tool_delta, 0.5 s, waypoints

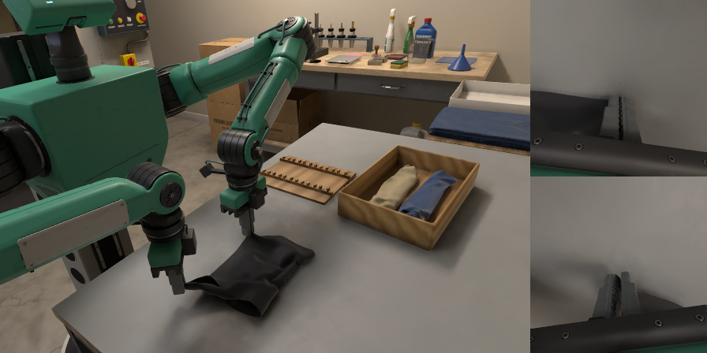R -190 471 466, 0 100 0, -12 0 99, 8. L -71 489 647, 0 100 0, 57 0 82, 2. Base. Camera 514, -3 48 88, 100 6 0

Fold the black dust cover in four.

R503490493500500481497 L500500500500500500499 B500500500
